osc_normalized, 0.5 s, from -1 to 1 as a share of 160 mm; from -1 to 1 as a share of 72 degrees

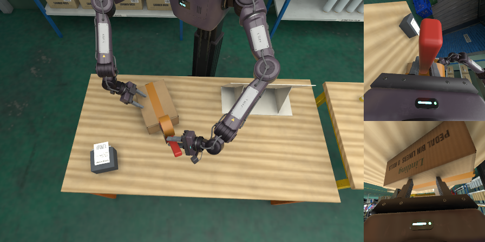R 513 -68 120, -27 62 -73, -92 -40 0, 61. L 653 221 230, 33 -88 -33, -33 -44 84, 22. Base. Camera 881 438 1153, -34 -23 -91, -54 84 -1

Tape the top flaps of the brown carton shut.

[0.001, 0.003, 0.000, 0.000, 0.000, 0.000, -0.09, -0.053, -0.062, -0.030, -0.008, 0.005, -0.004, 0.99, 0.000, 0.000, 0.000]
